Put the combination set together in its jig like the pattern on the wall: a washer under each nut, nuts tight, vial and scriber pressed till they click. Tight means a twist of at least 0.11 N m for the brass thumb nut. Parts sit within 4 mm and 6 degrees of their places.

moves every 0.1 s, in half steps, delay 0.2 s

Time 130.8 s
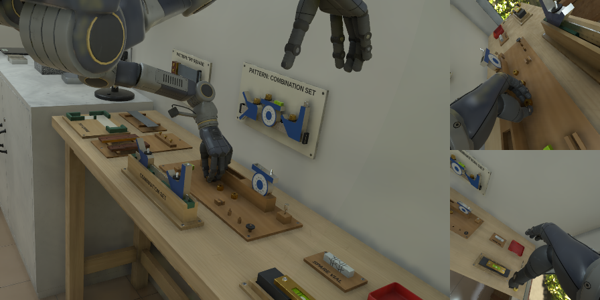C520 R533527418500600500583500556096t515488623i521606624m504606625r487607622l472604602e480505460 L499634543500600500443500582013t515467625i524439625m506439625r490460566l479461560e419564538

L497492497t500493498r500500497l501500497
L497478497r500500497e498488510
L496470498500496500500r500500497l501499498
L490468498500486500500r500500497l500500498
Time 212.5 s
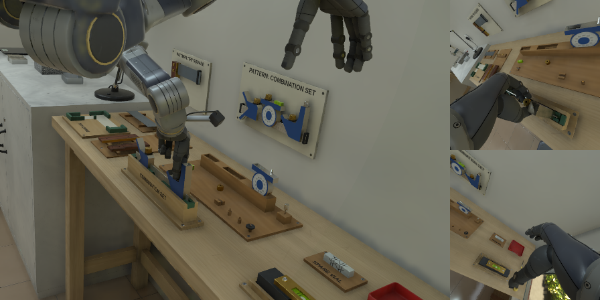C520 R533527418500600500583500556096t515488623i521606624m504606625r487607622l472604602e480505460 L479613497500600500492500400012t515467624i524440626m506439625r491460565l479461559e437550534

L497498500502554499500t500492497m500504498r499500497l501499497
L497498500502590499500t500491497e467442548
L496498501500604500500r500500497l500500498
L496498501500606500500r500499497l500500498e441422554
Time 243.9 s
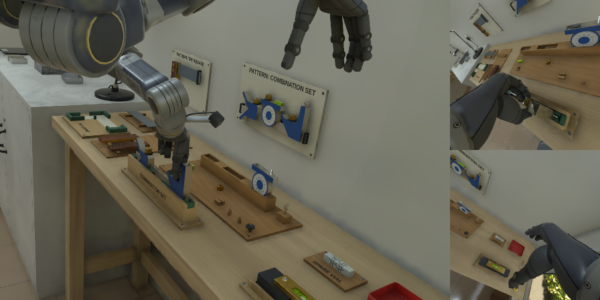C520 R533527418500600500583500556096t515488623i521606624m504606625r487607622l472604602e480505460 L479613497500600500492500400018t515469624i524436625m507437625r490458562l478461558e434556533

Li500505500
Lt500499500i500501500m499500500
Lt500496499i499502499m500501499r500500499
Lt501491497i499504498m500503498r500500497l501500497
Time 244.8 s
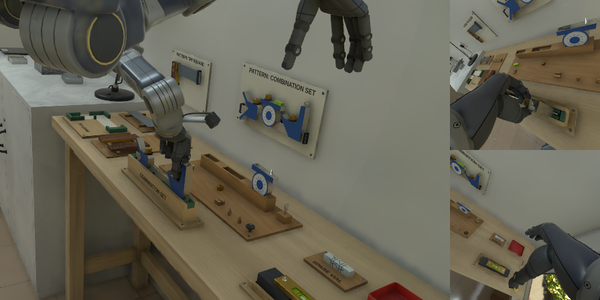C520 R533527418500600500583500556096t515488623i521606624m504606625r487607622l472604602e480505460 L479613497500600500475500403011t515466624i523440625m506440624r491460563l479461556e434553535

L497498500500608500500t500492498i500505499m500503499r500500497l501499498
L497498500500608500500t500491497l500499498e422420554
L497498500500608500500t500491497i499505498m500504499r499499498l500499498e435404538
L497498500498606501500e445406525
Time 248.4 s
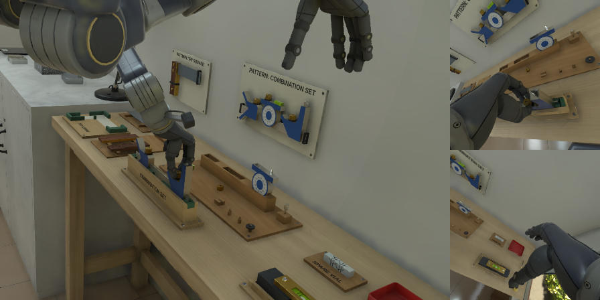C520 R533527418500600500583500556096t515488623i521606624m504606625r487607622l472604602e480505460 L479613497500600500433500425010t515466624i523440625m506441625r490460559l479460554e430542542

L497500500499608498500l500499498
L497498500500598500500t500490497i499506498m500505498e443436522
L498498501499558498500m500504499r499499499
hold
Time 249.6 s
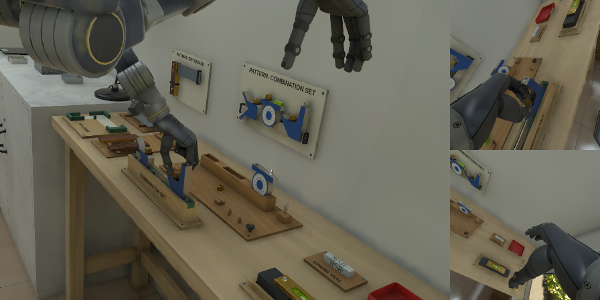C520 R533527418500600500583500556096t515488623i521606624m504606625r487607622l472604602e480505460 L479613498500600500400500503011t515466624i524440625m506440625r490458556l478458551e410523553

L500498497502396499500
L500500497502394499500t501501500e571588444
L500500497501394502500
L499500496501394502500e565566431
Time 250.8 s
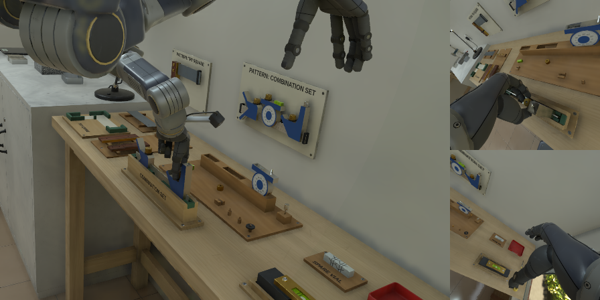C520 R533527418500600500583500556096t515488623i521606624m504606625r487607622l472604602e480505460 L479613497500600500492500400017t515469624i524437625m506437625r490460562l478460556e434555533

hold
Lt500496500m500504500
Lt500497499i499501499m500500499
Lt501493498i499503499m500502499r500499498l501499498
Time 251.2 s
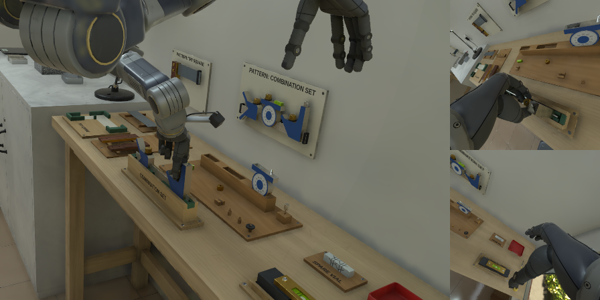C520 R533527418500600500583500556096t515488623i521606624m504606625r487607622l472604602e480505460 L479613497500600500491500400012t515467624i524440626m506440625r490460566l478461559e434555533

Lt501489496i499505498m500503498r500500497
L499498498502520499500t500494498i499503499m500502499l501499497e503472513
L500498500502562499500t500494498i499504499m500503499r500500497e492436538
L498498501500594500500t500495499r500500497l501500498e469424557
L496498501500604500500r500500497l500500498
L496498501500606500500t500493498r500500497l500500498
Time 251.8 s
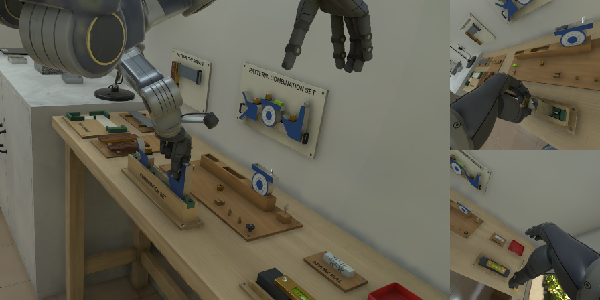C520 R533527418500600500583500556096t515488623i521606624m504606625r487607622l472604602e480505460 L479613497500600500471500404010t515465624i523440625m506440624r490460563l479460556e434549537

L497498500500606500500t500491497l500499498e425422554
L497498500500606500500t500490497i499505498m500503499r500499497l500499498
L497498500500606500500l500499498
L497498500499586498500i499506498m500504499e448442519
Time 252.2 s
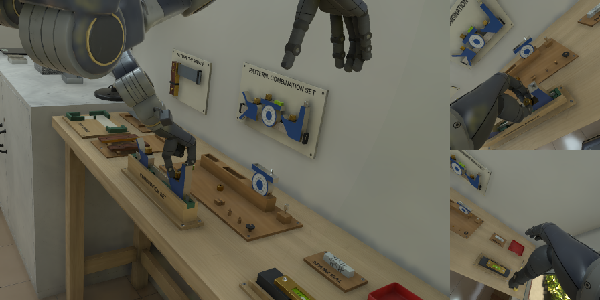C520 R533527418500600500583500556096t515488623i521606624m504606625r487607622l472604602e480505460 L479613497500600500411500454010t515465624i523440625m506441624r490460559l479460553e421533549

L500496500497544497500r500499499l500499499
hold
hold
L502498499500500500500r500499499
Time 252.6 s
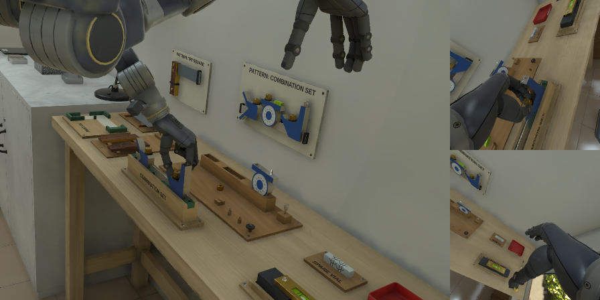C520 R533527418500600500583500556096t515488623i521606624m504606625r487607622l472604602e480505460 L479613497500600500401500511010t515465624i523440625m506441625r490459557l478459551e411521553

hold
L499498498
Lt500493498i500504499m500502499
L499498498500496500500t500498500i500501500m500501500
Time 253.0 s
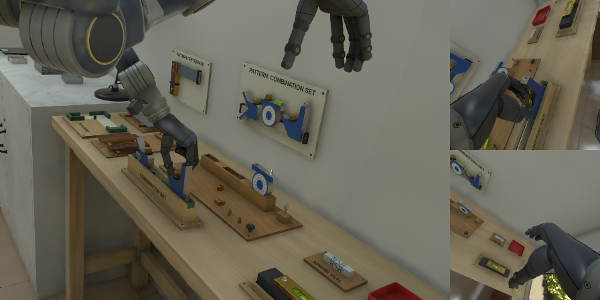C520 R533527418500600500583500556096t515488623i521606624m504606625r487607622l472604602e480505460 L479613498500600500401500512010t515465624i523440625m506441625r490458556l478458551e411521553

L499500498500486500500t500501500i500499500m500499500
L499500496500454500500t500502500i499498500m500498500
L499500496500420500500i500498500m500498500e519594489
L497498497500402500500
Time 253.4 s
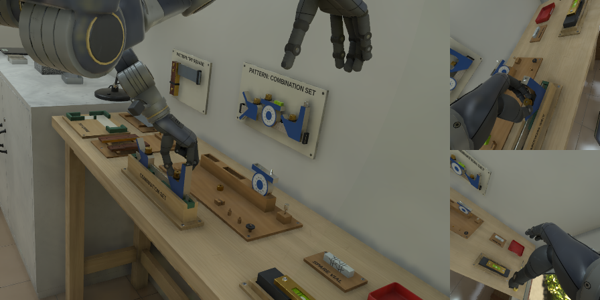C520 R533527418500600500583500556096t515488623i521606624m504606625r487607622l472604602e480505460 L479613498500600500400500503012t515467624i524439625m506440625r490458556l478458551e410523553

L499498498500396500500i500499500e565594454
L500500497501394502500
L500500497501394502500e572580433
L497500497501394502500e565566431
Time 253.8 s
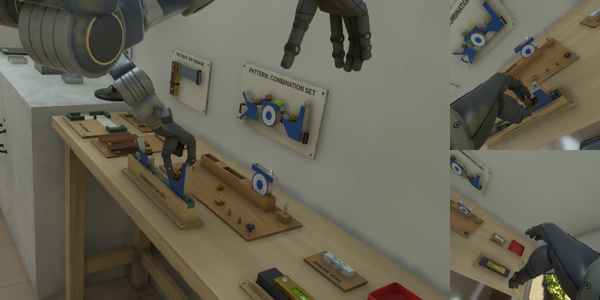C520 R533527418500600500583500556096t515488623i521606624m504606625r487607622l472604602e480505460 L479613497501600499423500436015t515468624i524437625m506438625r490458556l478458551e418543548

L497500497501398502500e566530438
L497500497501434502500e547500463
L499498498503476500500m500499500r500501502l500501501
Lt500501500
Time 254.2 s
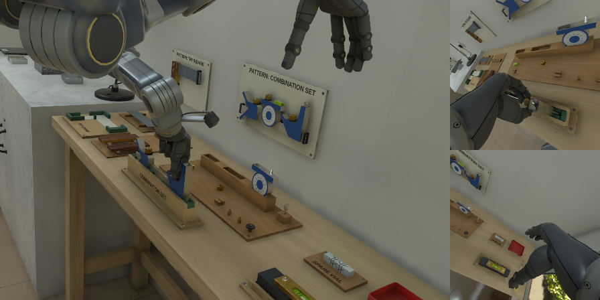C520 R533527418500600500583500556096t515488623i521606624m504606625r487607622l472604602e480505460 L479613497500600499487499401015t515468624i523437625m506438625r490458556l478458551e432556535

L497500500500500500500l501501502
Lt500497500i500504500m500503500r500501509l501502508
Lt500496500i500505500m500505500r500501508
Lt500496500i500505500
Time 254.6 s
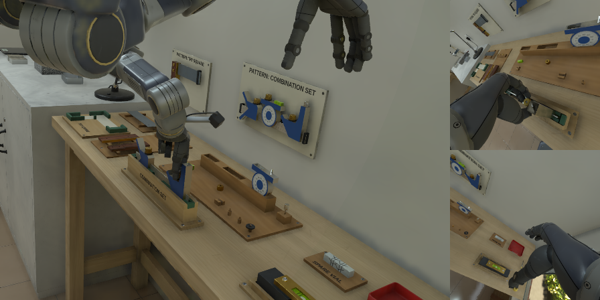C520 R533527418500600500583500556096t515488623i521606624m504606625r487607622l472604602e480505460 L479613497500600500492500400016t515469624i523437625m506437625r490459558l478460553e434555533

Lt500501500i500501500
Lt501493498i499504498m500503498l500500499
Lt501485495i499508497m500506497r500500497l501500497
L499498498500506500500
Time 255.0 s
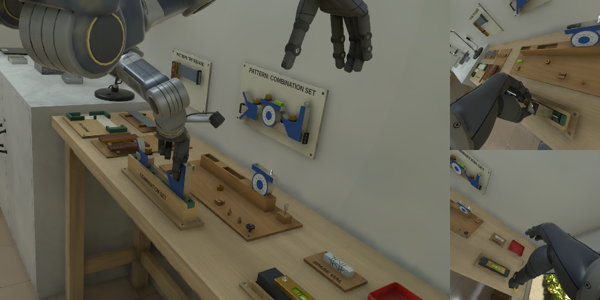C520 R533527418500600500583500556096t515488623i521606624m504606625r487607622l472604602e480505460 L479613497500600500492500400012t515467625i524440626m506441626r490460566l479461560e434555533

L499498498500540500500i499507498r500500497l501499497e499452527
L497498500499582498500r500500497l501500497e483422548
L496498501500602500500t501487496r500500497l500500498
L496500501500606500500t501485495i498508497m499507497r500500497l500500498
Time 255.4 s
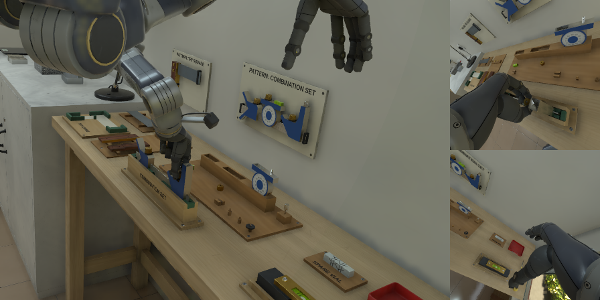C520 R533527418500600500583500556096t515488623i521606624m504606625r487607622l472604602e480505460 L479613497500600500471500404009t515466624i524441625m507441625r490460562l479460556e434552535

L496498501500606500500t501483494i498509497m499508496r500500497l500500498
L497498500500606500500t502481493i498510496l500499498e426420548
L497500500499608498500r500499498l500499498
L497500500499602498500e439426524
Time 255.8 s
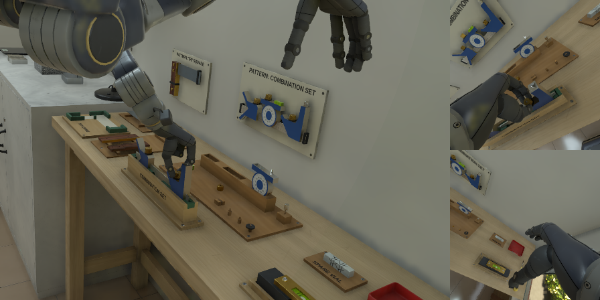C520 R533527418500600500583500556096t515488623i521606624m504606625r487607622l472604602e480505460 L479613497499600500412500453008t515465624i524441626m506443624r491460559l479461553e422536548

L497498500499566498500r499499499l500499499e463456512
L500498500
L502498499500504500500t501483493i497511496r499499499l500499499
hold
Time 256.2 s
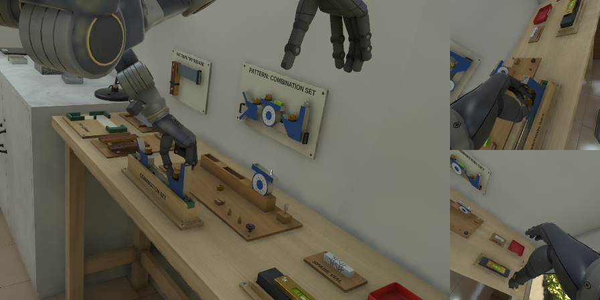C520 R533527418500600500583500556096t515488623i521606624m504606625r487607622l472604602e480506460 L478613498500600500401500511008t516464624i525440625m506443624r490459557l478459552e410521553

hold
L500498497500496500500t500491497i499506498m500503499
L500498497500486500500t500500501i501500500m501500500
L499498496500454500500t500501500i500498500m500498500
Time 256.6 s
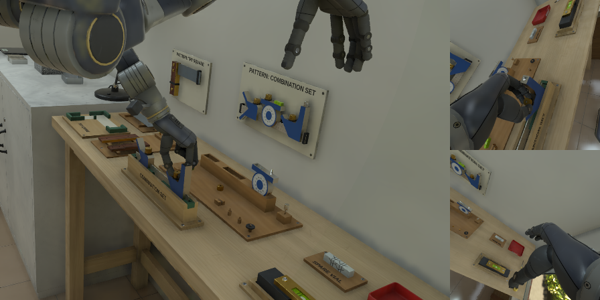C520 R533527418500600500583500556096t515488623i521606624m504606625r487607622l472604602e480505460 L479613498500600500401500511008t516464623i524440625m506443624r490458556l478458551e410521553

L497498497500420500500t501502500i500497500m500497500e517594489
L499498498500402500500t501503500i500496500m499496500
L500498497500396500500t501503500i500497500e564598455
L500500497500394500500m500498500
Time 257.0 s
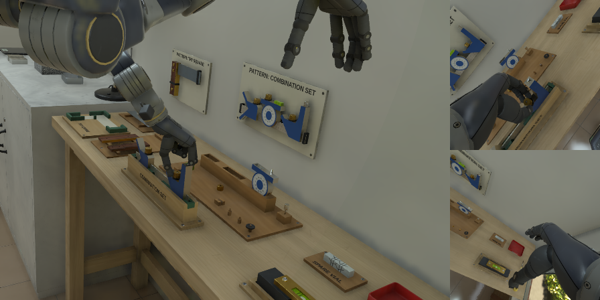C520 R532527418500600500583500556096t515488623i521606624m504606625r487607622l472604602e480505460 L479613497500600500405500470014t516467624i524438625m506439624r490458556l478458551e411533553

L500500497501394502500t500501500i500499500r500500502l500501501e572578433
L499500498501394502500t499501500m501498500r500501504l501503503e566564430
L497500497501398502500t499502500l501502505e566530438
L496500498501434502500m500498501r501503504l500501503e547500463
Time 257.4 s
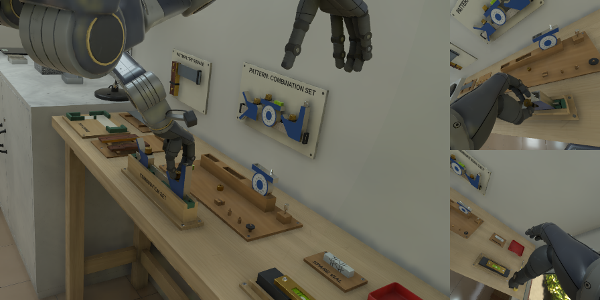C520 R533527418500600500583500556096t515488623i521606624m504606625r487607622l472604602e480505460 L479613497500600499454499411019t516470624i524435625m506437624r490458557l478459551e425552542

L499496498503476500500r500502503l500500502
Li499500500r500501503l500500502
L497498500500500500500
Lt500497500i500504500m500503500r500499503l501500504
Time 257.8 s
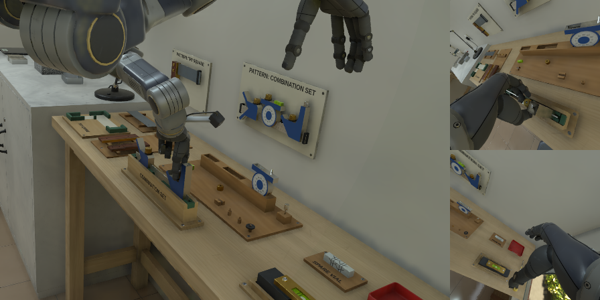C520 R533527418500600500583500556096t515488623i521606624m504606625r487607622l472604602e480505460 L479613497500600500492500400022t515471624i524435625m506435625r490461562l478461556e434556533

L499500498t500496500i500505500m500505500
Li500506500m500505500r500499502
Lt500496500i500506500m500505500
Li500506500m500505500
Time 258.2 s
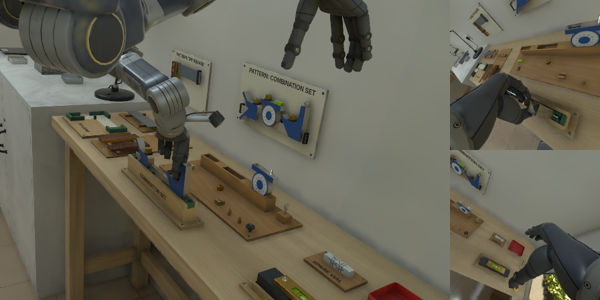C520 R533527418500600500583500556096t515488623i521606624m504606625r487607622l472604602e480505460 L479613497500600500492500400015t516469624i524439626m506438625r490460566l479461560e434556533

Lt500501500i500501499m500505499
Lt500495498i499504498m500503498r500500499l500500499
Lt501486496i498507497m500505497r500500497l500500497
L499500498500506500500t501485495
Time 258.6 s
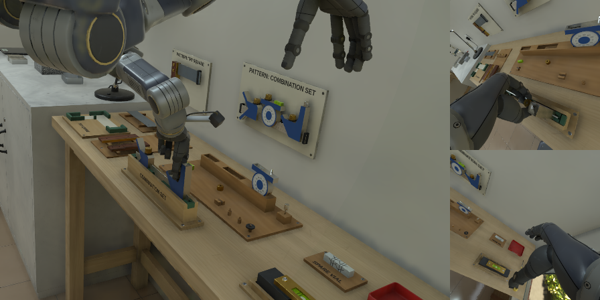C520 R533527418500600500583500556096t515488623i521606624m504606625r487607622l472604602e480505460 L479613497500600500492500400012t515469624i524442626m506442626r490460566l479461560e434556533

L499498498500540500500t501486496r500500497l501500497e497452528
L497498500499580498500i499508498m500505498r500500497l501499497e481422552
L494500502500602500500r500500497
L494500502500606500500t500488496i498509497r500500497l500500498
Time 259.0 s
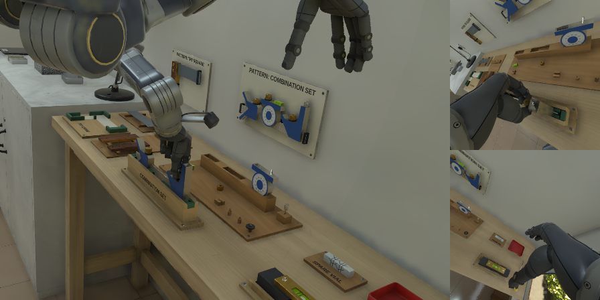C520 R533527418500600500583500556096t515488623i521606624m504606625r487607622l472604602e480505460 L479613497500600500471500404009t516466624i524442626m506442625r490460563l479461556e434552535

L496500501500606500500t499487496r500499497l500500498
L497500500500608500500t499485495i498510496m500506497l500500498e426418548
L497500500500608500500t499483494i498511496m500507497r500499498l500499498
L496500498499602498500t497482493i498513495r500499498e443428522
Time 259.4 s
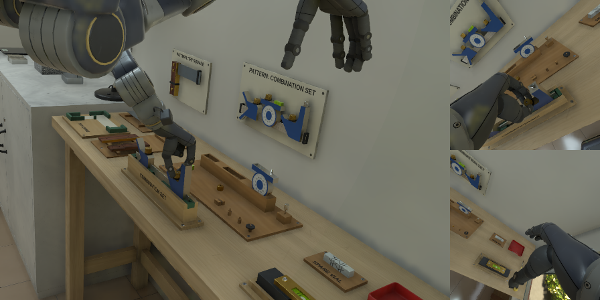C520 R533527418500600500583500556096t515488623i521606624m504606625r487607622l472604602e480505460 L479613497500600500412500453009t518466624i524441626m506443625r490460559l479460553e422537548

L499500498499566498500m500505498l500499499e465462511
L500498500499526498500t496482493i497514495m500502499r499499499l500499499
hold
hold
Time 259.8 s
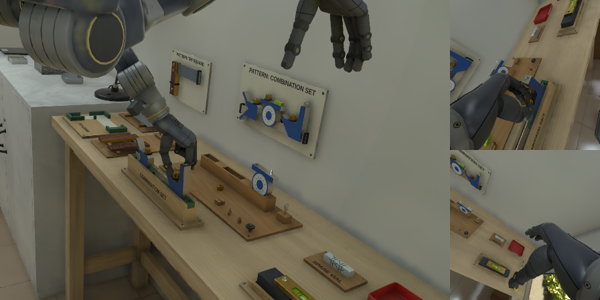C520 R533527418500600500583500556096t515488623i521606624m504606625r487607622l472604602e480505460 L479613498500600500401500511007t519465624i526440626m506446624r490458557l478459552e410522553

Lt495484494r500499499
L499498496500498500500t497492497i498508497m500501499
L499498496500494500500t501500500i500501500m501500500r500501500
L497500497500472500500t500501500i500499500m500498500r500501501
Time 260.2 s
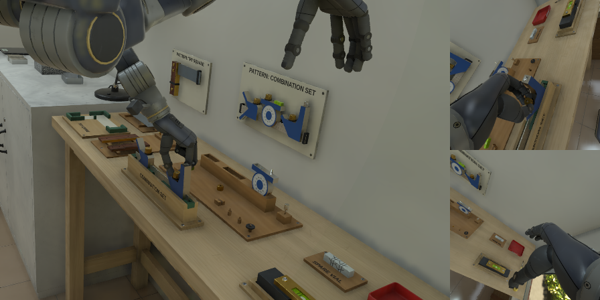C520 R533527418500600500583500556096t515488623i521606624m504606625r487607622l472604602e480505460 L479613498500600500401500511007t519465624i525440626m506446624r490458556l478458551e410522554

L497500497500436500500t500502500i500497500m500497500e508580494
L499498496500410500500t499503500i500496500m500496500e533596480
L500498497500400500500t499505500i500494499m500492500r500500502l500501501
L500498497500400500500t497505500i499497499m500491501r500500504l501503503e569588448
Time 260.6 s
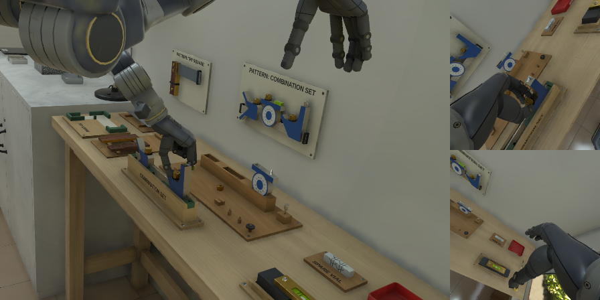C520 R532527418500600500583500556096t515488623i521606624m504606625r487607622l472604602e480505460 L478613498500600500402500479012t519468624i526437626m506443624r490459557l478458551e410531553

L500500497501400502500t497502500m500494501r500501503l501502505
L499500498501422502500i499501500m500498501r500501506l500501503e554556450
L496500498501460502500i499501500l500500502
Lr500500504l500500502
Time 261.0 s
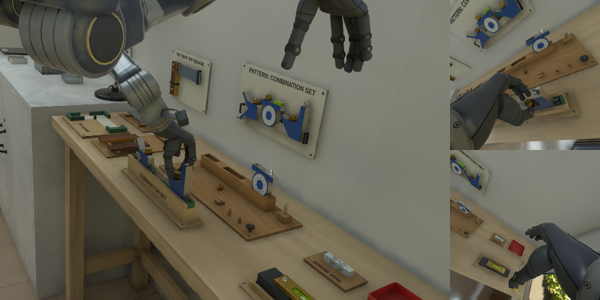C520 R533527418500600500583500556096t515488623i521606624m504606625r487607622l472604602e480505460 L479613497500600499440499420023t516472624i525434625m506434625r490459561l479461555e422550544

Lt499500500r500500502
Ll501500502
Lr500500501
Ll500500502
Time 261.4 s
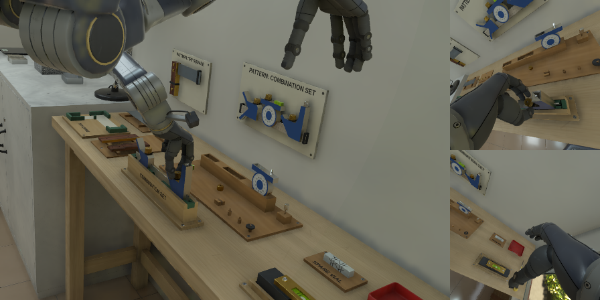C520 R533527418500600500583500556096t515488623i521606624m504606625r487607622l472604602e480505460 L479613497500600500449500414022t515472624i524434625m506434625r490460565l478461557e425553541

L500498500
Ll500500501
hold
hold
Lt500497501i500505500m500505500
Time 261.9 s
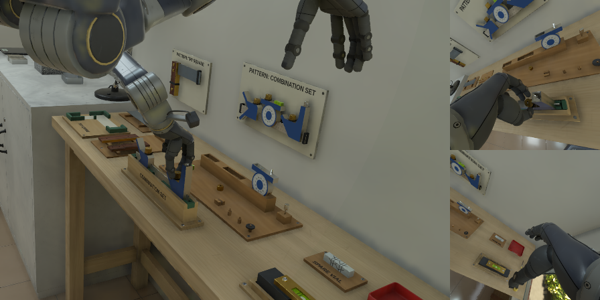C520 R533527418500600500583500556096t515488623i521606624m504606625r487607622l472604602e480505460 L479613497500600500449500414022t515472624i524434625m506434625r490460566l478461559e425553541

hold
Lt500496500i500506500m500505500
Lt500494500i500506500m500505500
Li500506500m500505500
Lt500500499i500501500m500505500
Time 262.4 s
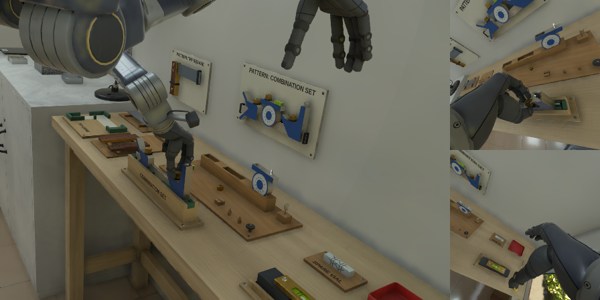C520 R533527418500600500583500556096t515488623i521606624m504606625r487607622l472604602e480505460 L479613497500600500449500414015t515469625i524439626m506439625r490460566l479461559e425553541

Lt500500499i499500499m500505500
Lm500503500
Lt501489498i499507498m500502498r500500499
Lt501483496i499510498m500504497r500500497l501500497
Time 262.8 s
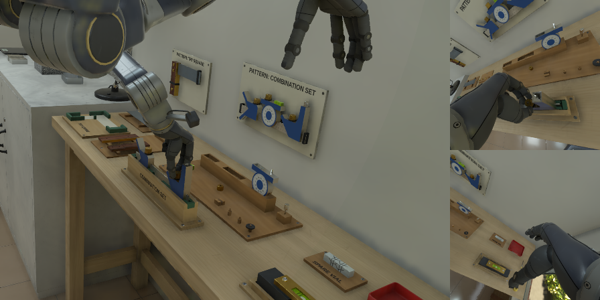C520 R533527418500600500583500556096t515488623i521606624m504606625r487607622l472604602e480505460 L479613498500600500449500414011t515469625i524441626m506445626r490460566l479461559e425553541

L499500498500522500500t501482495i499510497m500505496
L499500498500564500500t501484495i498510497r500500497e461454540
L497500497502592499500i497511496r500500497l501500497e441428557
L497500497499602498500t501483494i497512496
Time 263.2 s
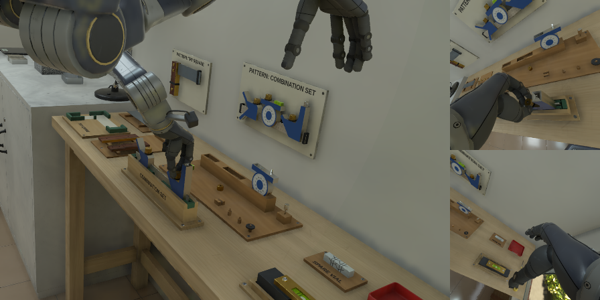C520 R533527418500600500583500556096t515488623i521606624m504606625r487607622l472604602e480505460 L479613498500600500444500417008t515466625i525441626m506446625r490460564l479461557e424552542

L497500497500602500500t498482494i497514495m500504499r500500497e438404544
L497500497500602500500t496481493i497516494r500500497l500500498
L497498497500580500500t494481493
L499498496499540498500i497516494r500499497l500499498
